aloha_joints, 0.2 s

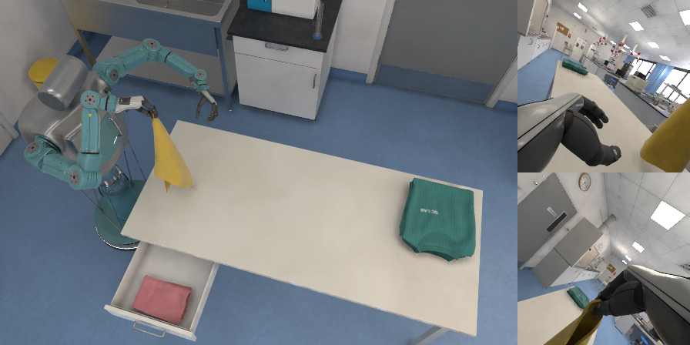R joints 108 13 -49 106 46 -98 55, 480 10 1408, 54 21 -82, 77 29 58, 0, tips 14 40 126, 22 53 126, 9 53 126. L joints 17 73 -31 86 161 -43 -24, 466 341 1001, 1 -94 -34, -100 -1 0, 45, tips 15 -17 124, 21 -77 125, 4 -77 125. Torso joints 348. Base. Camera 1280 -783 2678, -22 47 -85, 92 38 -3
[0.295, 1.280, -0.542, 1.510, 2.811, -0.750, -0.414, 0.47, 0.015, -0.017, 0.124, 0.021, -0.077, 0.125, 0.004, -0.077, 0.125, 1.891, 0.235, -0.862, 1.854, 0.802, -1.702, 0.957, 0.00, 0.014, 0.040, 0.126, 0.022, 0.053, 0.126, 0.009, 0.053, 0.126, 0.348, 0.000, 0.000, 0.000]

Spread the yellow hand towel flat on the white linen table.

[0.295, 1.280, -0.542, 1.510, 2.811, -0.749, -0.414, 0.47, 0.015, -0.017, 0.124, 0.021, -0.077, 0.125, 0.004, -0.077, 0.125, 1.891, 0.235, -0.862, 1.854, 0.802, -1.703, 0.958, 0.00, 0.020, 0.083, 0.105, 0.018, 0.025, 0.113, 0.005, 0.039, 0.118, 0.348, -0.011, 0.062, -0.016]
